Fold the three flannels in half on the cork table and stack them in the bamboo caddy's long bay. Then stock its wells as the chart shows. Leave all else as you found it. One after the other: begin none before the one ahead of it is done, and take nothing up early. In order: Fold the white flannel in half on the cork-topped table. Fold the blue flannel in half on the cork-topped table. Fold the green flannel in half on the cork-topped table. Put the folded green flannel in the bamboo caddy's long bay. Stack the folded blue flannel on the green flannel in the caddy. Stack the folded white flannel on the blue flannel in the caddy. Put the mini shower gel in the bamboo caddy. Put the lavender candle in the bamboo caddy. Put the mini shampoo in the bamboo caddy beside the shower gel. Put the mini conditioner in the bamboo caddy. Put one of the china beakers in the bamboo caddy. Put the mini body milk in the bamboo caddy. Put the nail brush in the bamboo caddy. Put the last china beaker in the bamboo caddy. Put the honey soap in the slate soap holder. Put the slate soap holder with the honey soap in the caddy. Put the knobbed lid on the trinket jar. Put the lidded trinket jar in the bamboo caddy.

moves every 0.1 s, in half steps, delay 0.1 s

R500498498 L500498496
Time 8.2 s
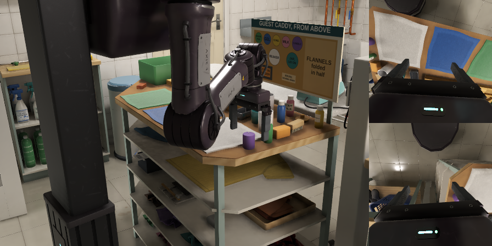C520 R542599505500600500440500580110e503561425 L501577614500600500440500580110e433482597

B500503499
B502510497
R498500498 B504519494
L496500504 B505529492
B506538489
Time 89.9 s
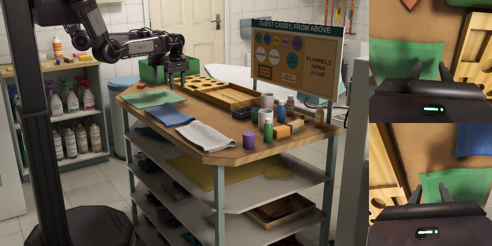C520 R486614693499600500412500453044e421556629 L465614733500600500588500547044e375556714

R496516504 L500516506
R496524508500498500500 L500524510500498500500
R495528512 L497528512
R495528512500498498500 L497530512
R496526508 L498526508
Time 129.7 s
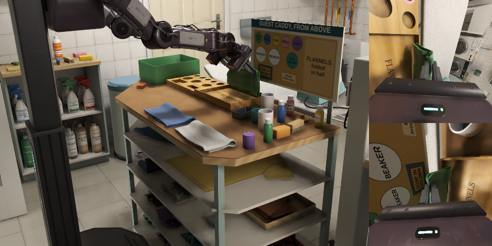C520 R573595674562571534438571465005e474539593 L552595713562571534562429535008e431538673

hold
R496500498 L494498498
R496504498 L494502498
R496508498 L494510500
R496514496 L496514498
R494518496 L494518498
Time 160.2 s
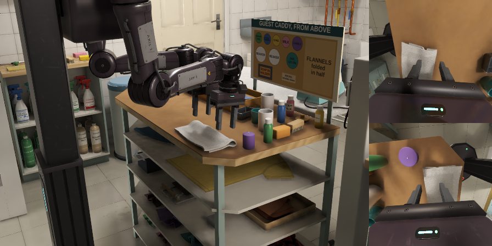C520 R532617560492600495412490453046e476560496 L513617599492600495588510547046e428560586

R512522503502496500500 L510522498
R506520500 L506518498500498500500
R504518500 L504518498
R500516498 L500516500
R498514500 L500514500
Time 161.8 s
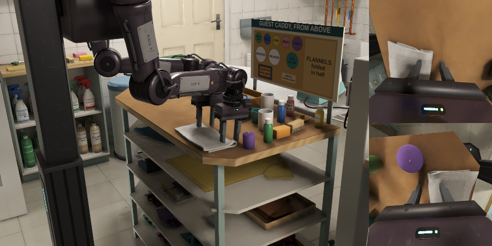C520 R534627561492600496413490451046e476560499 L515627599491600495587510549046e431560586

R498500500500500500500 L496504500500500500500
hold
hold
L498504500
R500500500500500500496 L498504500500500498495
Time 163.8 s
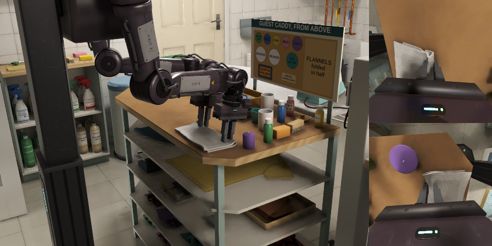C520 R531627559485598491414482451009e477560501 L513627597485599491586517549010e433559585

R492500496496500506495 L488506495496500508495
R492500496498500506500 L486506493496500508495
R492500494498500506500 L486504493496500508500
R492500494 L486504493
R494500496498500502500
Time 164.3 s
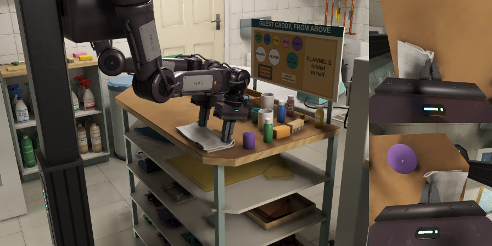C520 R530627559480597489415477452005e478559502 L512627597480597488585523548004e435559585

hold
hold
hold
R498496498 L492502498
R498492498500500498500 L492498498500500500500
R498486498502500496500 L490490498502500498500
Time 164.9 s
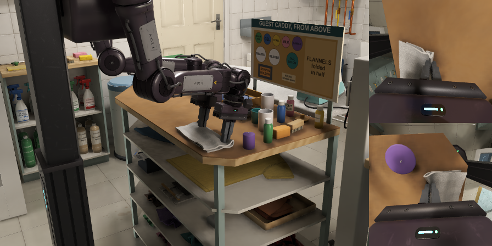C520 R530627559479597488415476452004e478559502 L512626597480597488585523548004e434559585

R500480498504500494500 L492484496504500496500
R500476498504500492500 L494478498504500494490
R500472498504500492500 L494472500504500492500
R500470500504500492500 L496470500504500492500
R498472500504500492500 L496472498504500492500
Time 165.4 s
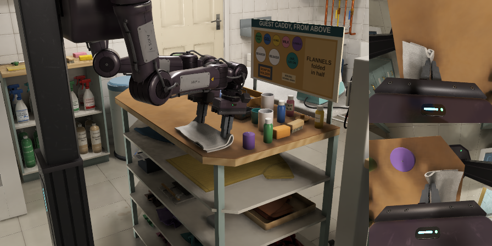C520 R530621559485599492414483451004e476560497 L510621596485599491586517549004e429560585

R500470498504500492500 L498470500504500492500
R500468498504500490500 L498468500506500490500
R500466500507500488500 L498466500507500488500
R500464498507500488500 L498462500507500488500
R500460500507500486500 L498460500509500486500
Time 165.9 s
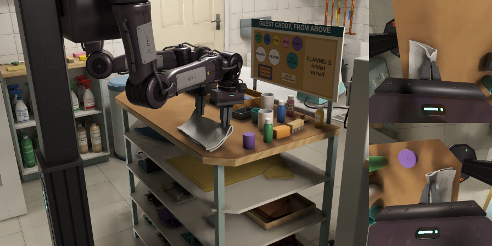C520 R531612559494600497413494451004e474561492 L510612596495600496587507549004e423561586

R500458500509500484500 L502458500509500484500
R506458502509500484500 L506460504509500484500
R514458507509500484500 L512458509511500484500
R525458513509500482500 L523458515511500484500
R535458520511500482500 L535458522511500482500
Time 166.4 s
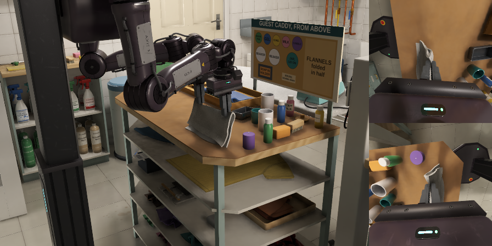C520 R533601560509599505413510451004e476561485 L512601598509599505587490549003e418561591

R545458526511500480500 L545458526511500480500
R549458528511500480500 L547458528511500480500
R545462524511500482500 L543464526511500482500
R537466520509500484500 L537468522511500484500
R525474513507500488500 L525476515507500488500
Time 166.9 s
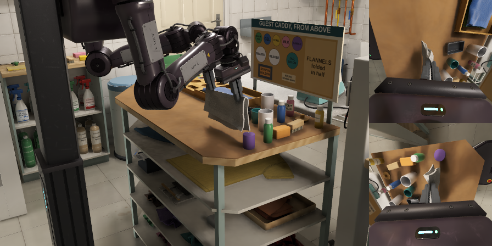C520 R545590567525596514417529453004e483560487 L525590605525596514583471547003e423560598

R514486509504500492500 L514484511504500492500
R506492504 L506492504
hold
hold
hold
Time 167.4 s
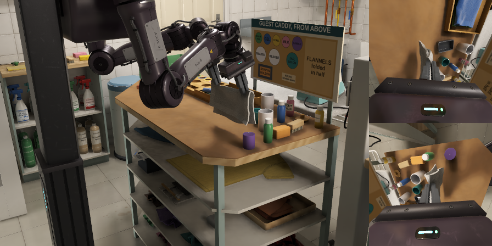C520 R548587569530594517418534454004e484560487 L528588607530594517582466546003e424560599

hold
hold
hold
hold
L498498500
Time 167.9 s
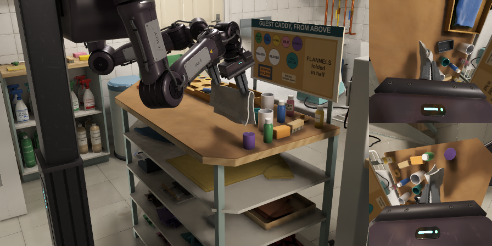C520 R548587569529594517418534454004e484560487 L528588607530594516582466546003e424560599

hold
hold
hold
hold
hold
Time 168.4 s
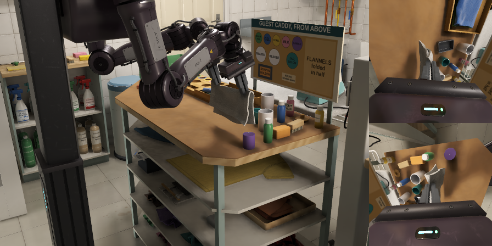C520 R548588569529594517418534454004e484560487 L528588607530594516582466546003e424560599

hold
hold
hold
hold
hold
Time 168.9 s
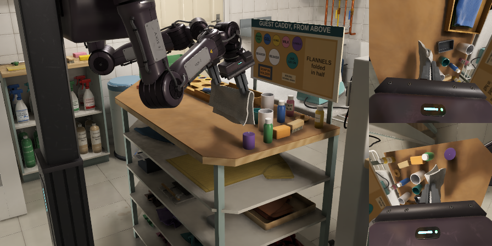C520 R548587569529594517418534454004e484560487 L528588607530594516582466546003e424560599

hold
hold
hold
hold
hold
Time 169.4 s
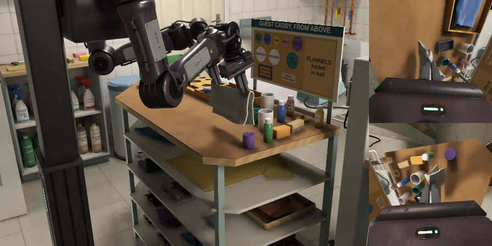C520 R548587569529594517418534454004e484560487 L528588607530594516582466546003e424560599

hold
hold
hold
hold
hold
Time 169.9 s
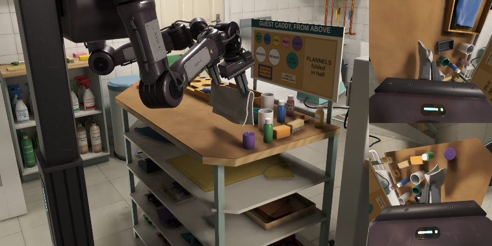C520 R548588569529594517418534454004e484560487 L528588607530594516582466546003e424560599

hold
hold
hold
hold
hold
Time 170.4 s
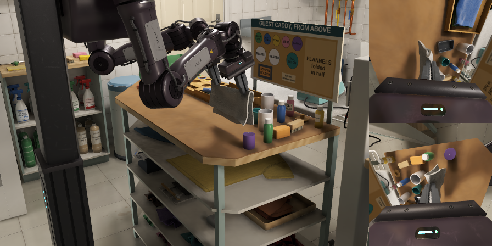C520 R548588569529594517418534454004e484560487 L528588607530594516582466546003e424560599

hold
hold
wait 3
B500503500
B500511500
B501522501
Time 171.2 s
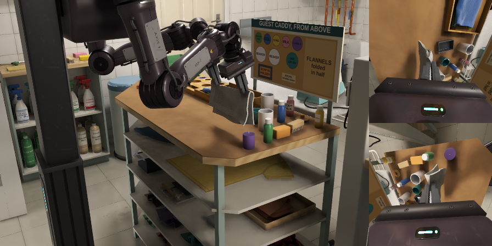C520 R548588569529594517418534454004e483560489 L528588607530594517582466546003e423560601

B501532501
B502540501
B502547502
B502553502
B502557502
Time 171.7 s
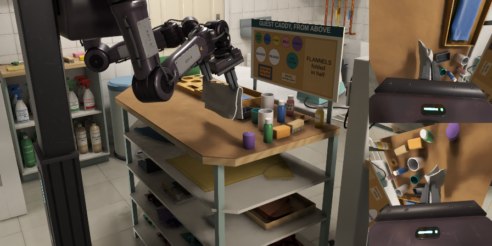C520 R539588589529594517418534453004e474560510 L518588627530594517582466547003e412560621

B502559501
B502560502
B502559502
B502556502
B502551502
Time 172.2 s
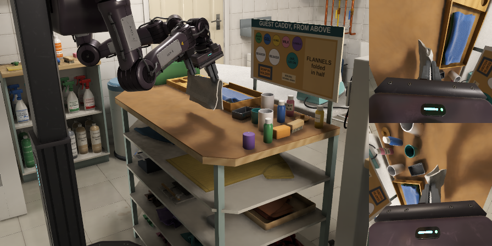C520 R523587619529594517419534453004e459560539 L503588657530594517581466547003e397560651

B502544502
B501537501
B501528500
B501519500
B500509501
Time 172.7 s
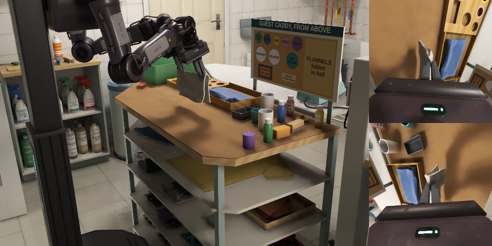C520 R514587639529594517419534452004e451560556 L493588676530594517581466547003e389560667

hold
hold
hold
hold
hold
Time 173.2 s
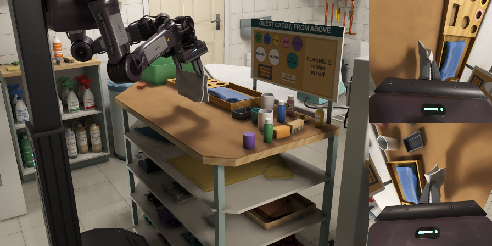C520 R513588639529594517419534452004e450560557 L492587676529594517581466547003e388560667

hold
hold
hold
hold
hold
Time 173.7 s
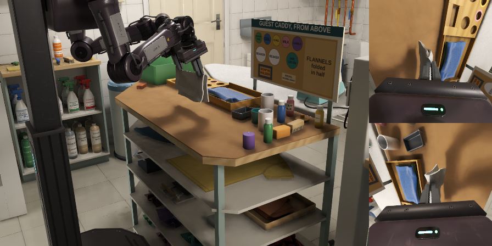C520 R513587640529594517419534452004e450560557 L492588677530594517581466548003e388560668

hold
hold
R504498504 L504498504
R510496508502500496500 L510496508502500496500
R521494515504500492500 L521496517504500492500
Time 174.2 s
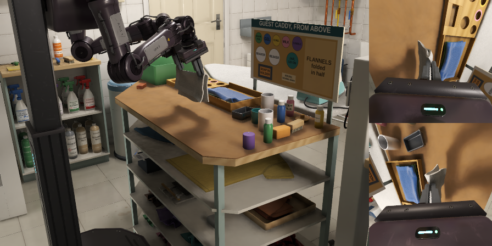C520 R514587641530594518419535452004e451560558 L493587678530594517581465547003e389560668

R533494523506502490500 L531494525506500490500
R543492532507502488500 L541492532507502488500
R547492534507502486500 L546492536509502486500
R549490534509502484500 L548492536509500486500
R549492534509502486500 L549492534509500486500
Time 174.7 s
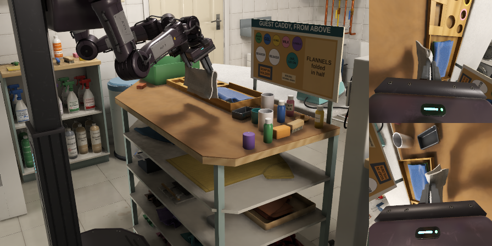C520 R526586649540589522423546456004e457558562 L505586687540589523577454544003e395558671

R549494532507500488500 L549494532507502488500
R551496530507500488500 L551496532507502488500
R553498528507500488500 L551498530507500488500
R553500528507500488500 L551500530506498490500
R553500528507500488500 L551500530506500490500
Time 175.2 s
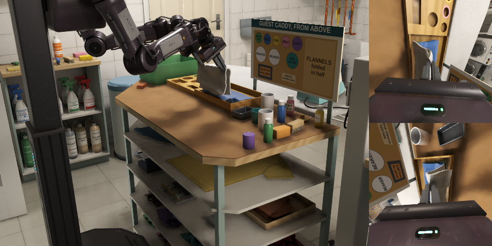C520 R539586657548584527427555459004e462555568 L518586695548583527573445541003e401556674

R553500528506500490500 L551500530506500490500
R551500528506500490500e518482539 L551500530506500490500
R551500528506500490500 L551500530507500488500
R553500528507500488500 L551500528507500488500
R553498526507500488500 L551500528506498490500e546474500
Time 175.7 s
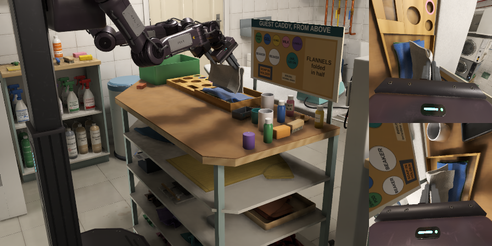C520 R556587667556577532433564462004e468550578 L535587704556576531567436537003e413550677

R547500524504500490500 L547502528504498492500
R541504520504500492500 L541504524504500492500
R531510515504500494500 L531508519504500492500
R523512513 L521512513
R516516507502502496500 L512516509502500498500
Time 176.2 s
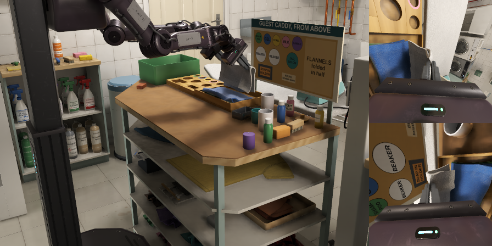C520 R566589672560572534437569464004e473545584 L545589710561572533563431536003e421545677

R510518504 L508518506502500498500
R506518502 L506518504
R504516500500500498500 L504516502502500498500
R500516496 L500516500
R496512496 L494514498
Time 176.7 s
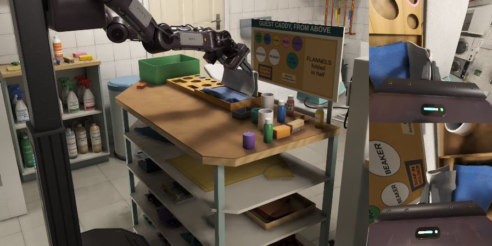C520 R569595674561571534438570465004e475541588 L548595711562571534562430535003e425542677

R492510494 L490510496
R488510491 L488510495
R488510491 L486508493
R488508491 L486508491
R486506489 L484506491
